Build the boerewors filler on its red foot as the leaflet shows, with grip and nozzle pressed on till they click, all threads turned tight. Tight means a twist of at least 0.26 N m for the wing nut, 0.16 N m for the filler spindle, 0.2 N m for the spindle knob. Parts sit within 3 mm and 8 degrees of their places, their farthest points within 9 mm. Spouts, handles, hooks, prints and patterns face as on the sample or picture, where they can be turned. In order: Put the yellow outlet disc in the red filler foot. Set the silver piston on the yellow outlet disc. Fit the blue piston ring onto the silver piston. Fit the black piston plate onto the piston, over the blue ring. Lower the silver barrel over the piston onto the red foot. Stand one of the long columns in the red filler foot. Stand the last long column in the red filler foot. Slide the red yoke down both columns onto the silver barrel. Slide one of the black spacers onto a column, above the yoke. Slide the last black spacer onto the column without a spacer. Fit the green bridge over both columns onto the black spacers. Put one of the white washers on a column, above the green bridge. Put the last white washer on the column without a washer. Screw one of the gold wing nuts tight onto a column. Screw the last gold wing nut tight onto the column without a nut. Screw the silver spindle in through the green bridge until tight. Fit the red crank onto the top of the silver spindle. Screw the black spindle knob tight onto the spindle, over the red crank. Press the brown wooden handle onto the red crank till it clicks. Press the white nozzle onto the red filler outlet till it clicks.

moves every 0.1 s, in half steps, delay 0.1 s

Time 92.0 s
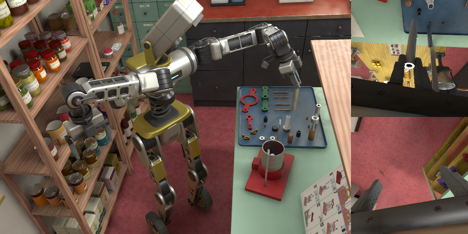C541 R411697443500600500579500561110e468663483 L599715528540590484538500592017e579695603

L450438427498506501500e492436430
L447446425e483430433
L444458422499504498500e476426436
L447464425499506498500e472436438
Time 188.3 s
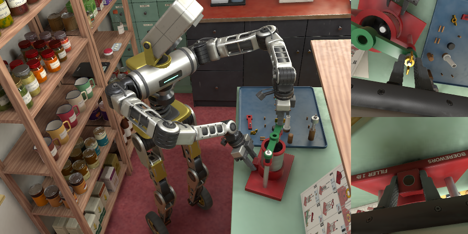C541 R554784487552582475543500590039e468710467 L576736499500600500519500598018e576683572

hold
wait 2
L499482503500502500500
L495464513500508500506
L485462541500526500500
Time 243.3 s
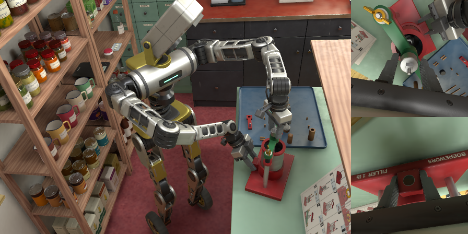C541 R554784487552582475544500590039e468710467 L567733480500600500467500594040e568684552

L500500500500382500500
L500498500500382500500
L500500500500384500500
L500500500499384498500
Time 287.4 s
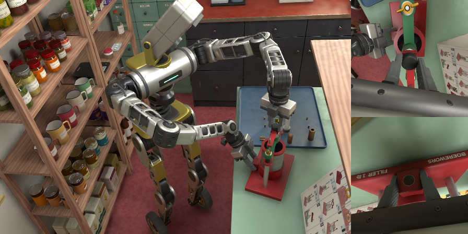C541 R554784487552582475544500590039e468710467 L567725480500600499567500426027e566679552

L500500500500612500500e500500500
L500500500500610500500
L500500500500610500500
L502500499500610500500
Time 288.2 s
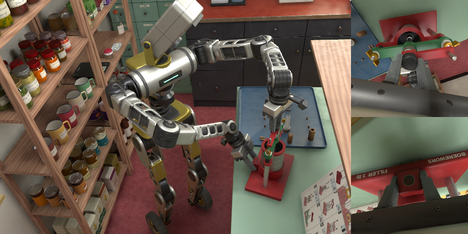C541 R554784487552582475544500590039e468710467 L567725480499600500419500442027e567682551

L502500499500610500500
L501500497499610498500
L499500498499610498500
L499500498500612500500
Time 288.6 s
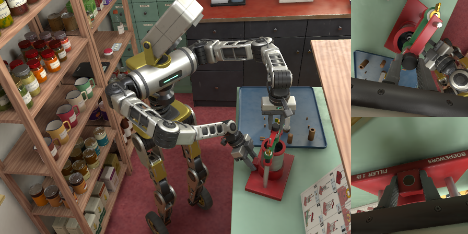C541 R554784487552582475544500590039e468710467 L567725480500600501402500521027e567684551

L499500498500612500500
L499500498499610498500
L499500498500610500500
L499500498500612500500
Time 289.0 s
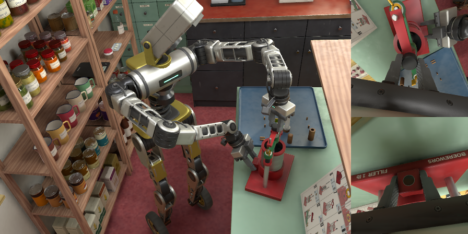C541 R554784487552582475544500590039e468710467 L567725480500600500451500587027e568685551

L499500498498612501500
L499500498500610500500e500498506
L499500498500610500500
L500500500498612501500
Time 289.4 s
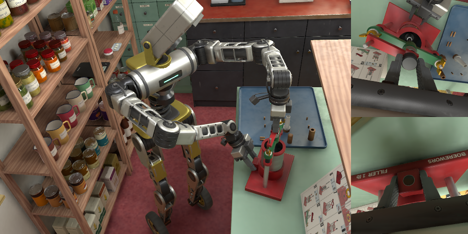C541 R554784487552582475544500590039e468710467 L567725480501600500532500595027e568686551

L500500500498612501500
L500500500500610500500
L500500500500602500500
L500500500500564500500
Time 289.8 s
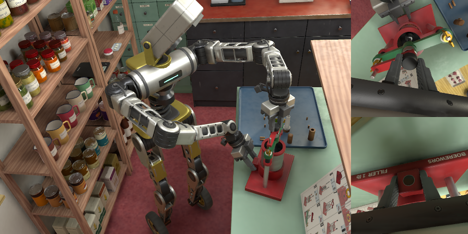C541 R554784487552582475544500590039e468710467 L567725480500600500592500539027e568687551

L500500500500522500500
hold
hold
L500500500500500500510
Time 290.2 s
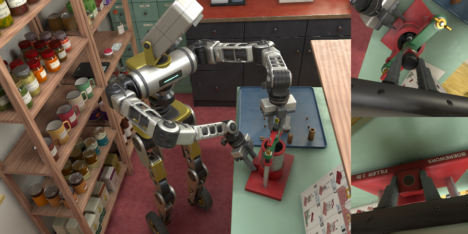C541 R554784487552582475544500590039e468710467 L567725480500600499599500512027e568687551

hold
hold
hold
L500500500500476500500
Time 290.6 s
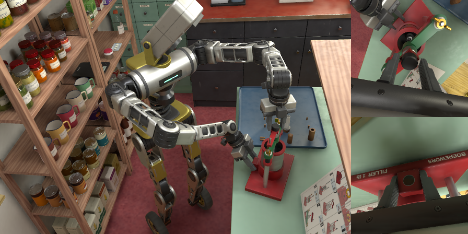C541 R554784487552582475544500590039e468710467 L567725480500600499599500512037e568687551

L500500500500432500500
L500500500500402500500
L500500500500394500500
L500500500498392501500
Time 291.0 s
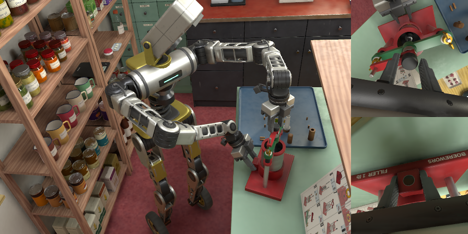C541 R554784487552582475544500590039e468710467 L567725480501600500579500561037e568687551

L500500500498392501500
L500500500500392500500e497490499
L500500500500392500500
L500500500500392500500
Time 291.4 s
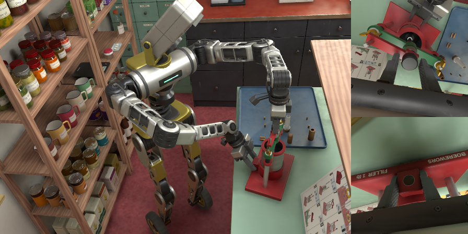C541 R554784487552582475544500590039e468710467 L567725480501600500509500600037e568686551

L500500500500392500500
L500500500500392500500
L500500500500392500500
L500500500500408500500
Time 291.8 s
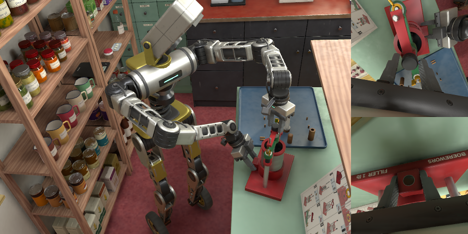C541 R554784487552582475544500590039e468710467 L567725480501600501433500575037e568685551

L500500500500440500500
L496500491500468500500
L490500476
L480500456500498500500
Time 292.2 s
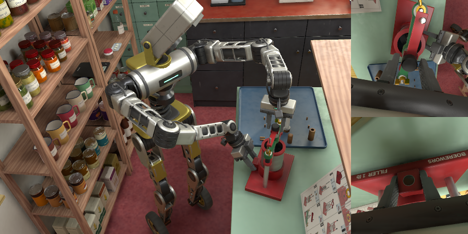C541 R554784487552582475544500590039e468710467 L567725479500600501409500542037e567684550

L470500439
L469500437
L477500449
L487500469497500499472
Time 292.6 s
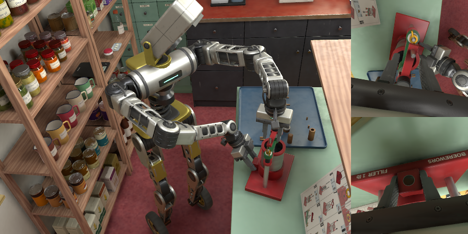C541 R554784487552582475544500590039e468710467 L561725466500600501409500542037e557684538

hold
L499500498
L500500500500500500500
hold
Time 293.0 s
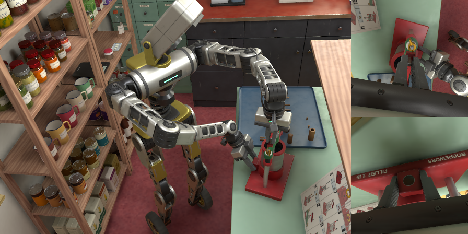C541 R554784487552582475544500590039e468710467 L560725464501600500409500542009e553685534

hold
L500500500500500500529
hold
hold
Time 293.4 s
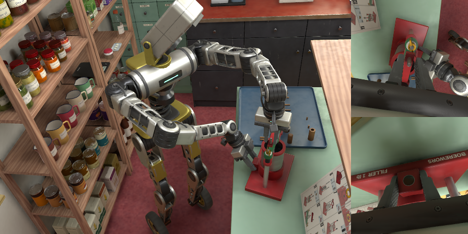C541 R554784487552582475544500590039e468710467 L560725464500600500409500542035e553685534

hold
L504500509
L510500524
L520500544
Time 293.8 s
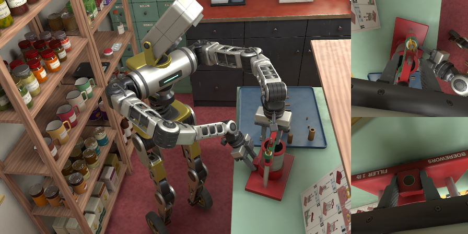C541 R554784487552582475544500590039e468710467 L560725465501600500409500542038e554685535

L530500561
L531500563
L523500551e536494550
L513500531501476502500
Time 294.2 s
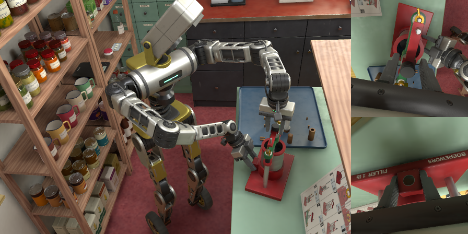C541 R554784487552582475544500590039e468710467 L566725477501600500409501542038e565685547

L505500513501434502500
L501500502502406499500
L499500498502396499500
L499500498500396500500
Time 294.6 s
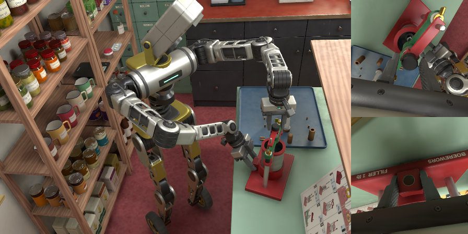C541 R554784487552582475544500590039e468710467 L567725480500600501400500491038e567683551

L500500500500396500500
L500500500500394500500
L500500500500394500500
L500500500500396500500
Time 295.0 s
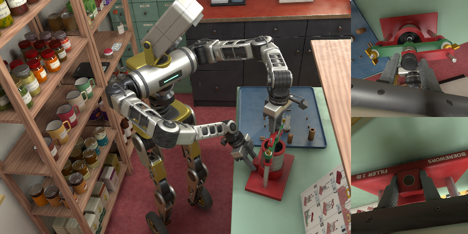C541 R554784487552582475544500590039e468710467 L567725480499600500437500422038e567682551

L500500500500396500500e497488503
L500500500500396500500
L500498500500396500500
L500498500500396500500
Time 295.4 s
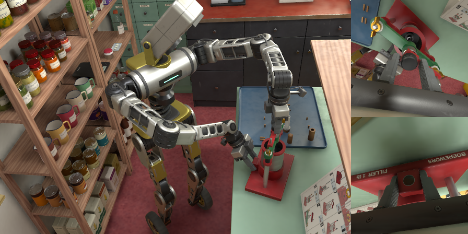C541 R554784487552582475544500590039e468710467 L567725480499600500511500401038e567681552

L500500500500394500500
L500502500500394500500
L500500500500396500500
L500500500500412500500
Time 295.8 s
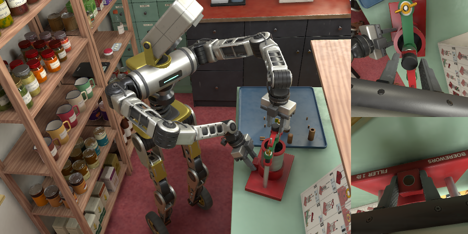C541 R554784487552582475544500590039e468710467 L567725480500600499579500439038e566679552

L500500500500442500500
L500500500500470500479
L499500498500488500500
hold
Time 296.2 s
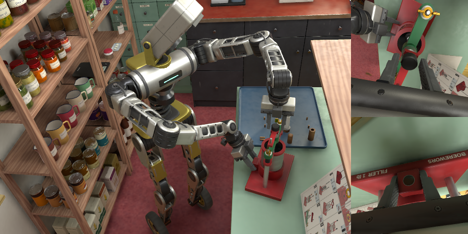C541 R554784487552582475544500590039e468710467 L567725480500600499596500473027e566678552

hold
L500500500500526500500
L500500500500570500500
L500500500500602500500
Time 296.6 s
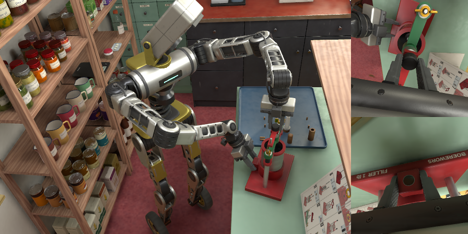C541 R554784487552582475544500590039e468710467 L567725480500600499591500459027e566678552

L500500500500610500500
L500500500500610500500
L500500500500610500500
L500500500500586500500e498498496
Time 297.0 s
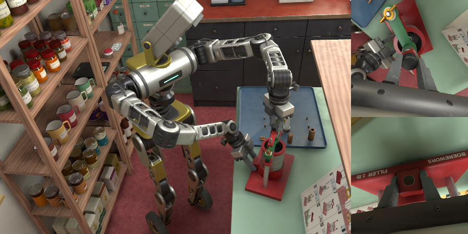C541 R554784487552582475544500590039e468710467 L567725480499600499532500405027e567680552

L500500500500542500500
hold
hold
L500500500502546499500
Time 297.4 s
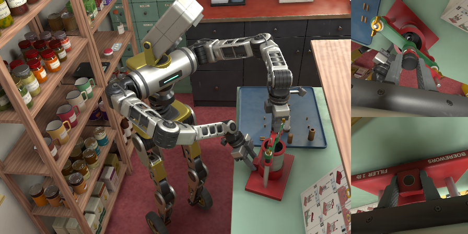C541 R554784487552582475544500590039e468710467 L567725480499600500503500400027e567680552

L500500500502594499500
L500500500500610500500
L500500500500610500500
L500500500500610500500
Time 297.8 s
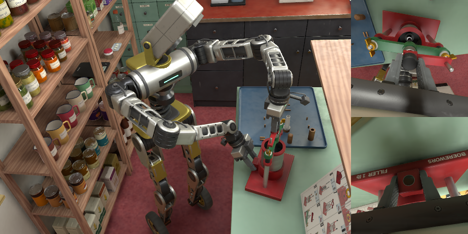C541 R554784487552582475544500590039e468710467 L567725480499600500441500419027e567682551

L500500500500610500500
L500500500499612498500
L500500500499612498500
L500500500500610500500
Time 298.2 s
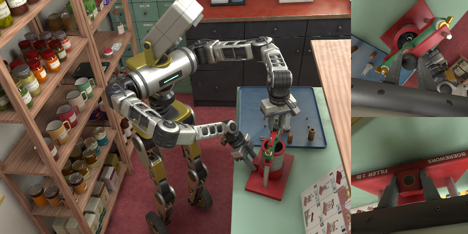C541 R554784487552582475544500590039e468710467 L567725480500600501400500490027e567683551

L500500500499610498500
L500500500499612498500
L500500500500612500500
L500500500500612500500
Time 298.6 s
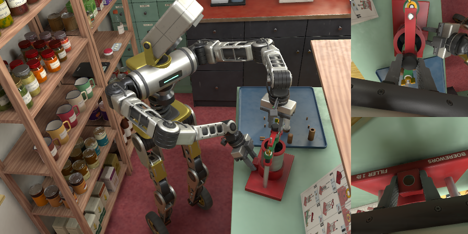C541 R554784487552582475544500590039e468710467 L567725480500600501426500568027e567685551

L500500500500610500500
L500500500498610501500e502496506
L500500500498612501500
L500500500500612500500
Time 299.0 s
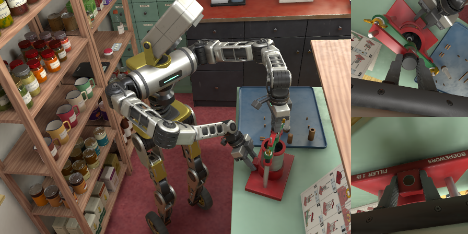C541 R554784487552582475544500590039e468710467 L567725480501600500502500600027e568685551

L500500500500610500500
L499500498498610501500
L500500500500612500500
L500500500500612500500
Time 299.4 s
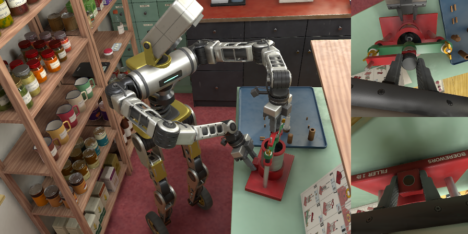C541 R554784487552582475544500590039e468710467 L567725480501600500576500565027e568686551

L500500500500604500500
L500500500500566500500
hold
hold
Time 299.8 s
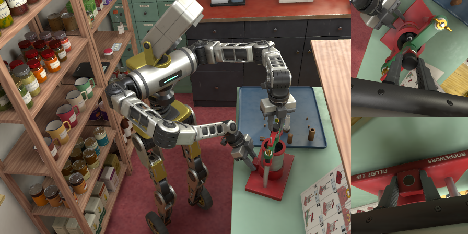C541 R554784487552582475544500590039e468710467 L567725480500600499599500512027e568687551

hold
L500500500500504500516
hold
hold
hold
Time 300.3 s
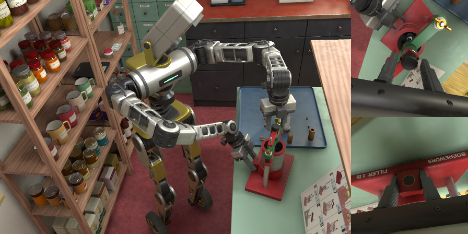C541 R554784487552582475544500590039e468710467 L567725480500600499599500511043e568687551

hold
hold
L500500500500466500493
L502500499500432500500
L501500497500422500500
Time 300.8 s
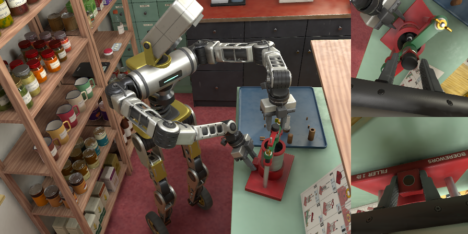C541 R554784487552582475544500590039e468710467 L567726480500600499598500521036e568687551

L499500498500426500500
L500500500500444500500
L500500500500466500481
L500500500500484500500
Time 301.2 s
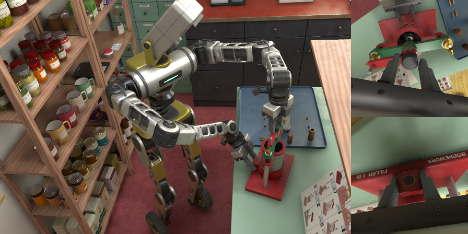C541 R554784487552582475544500590039e468710467 L567725480501600500574500567036e568687550

hold
hold
hold
hold
L500500500498506501500
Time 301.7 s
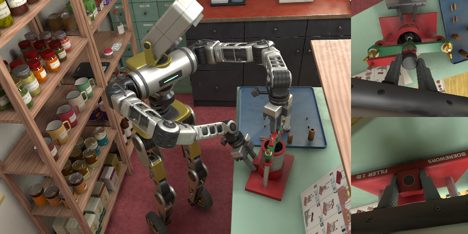C541 R554784487552582475544500590039e468710467 L568725480501600500569500572028e568687550

L500500500500540500500
L500500500500574500500
L500500500500590500500
L500500500500590500500
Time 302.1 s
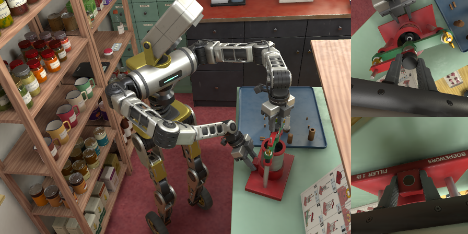C541 R554784487552582475544500590039e468710467 L567725480501600499590500544028e568687550

L500500500500560500500
hold
hold
hold
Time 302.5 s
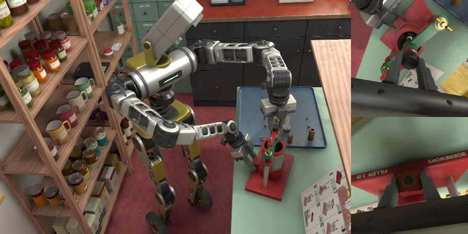C541 R554784487552582475544500590039e468710467 L567725480500600499599500514028e568688550

L501500502500508500515
hold
hold
hold
hold
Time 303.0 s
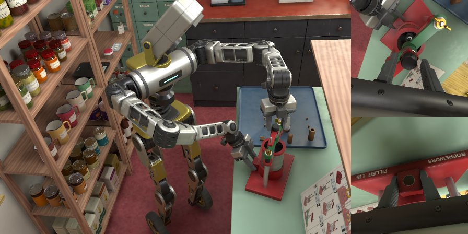C541 R554784487552582475544500590039e468710467 L568725480500600499599500512043e568688551

hold
L500482504501498502500
L501466517501492502500
L505470550500476500500
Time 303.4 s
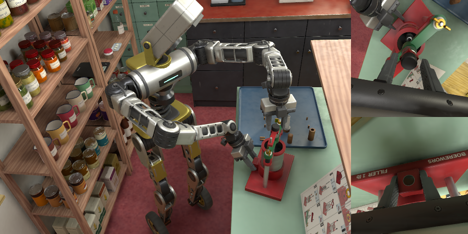C541 R554784487552582475544500590039e468710467 L568724481500600500599500511043e568687551

L509488585500460500496e539490583
L514502600500452500500e541498600
L517516599501450502500e536514598
L525538587501452502500
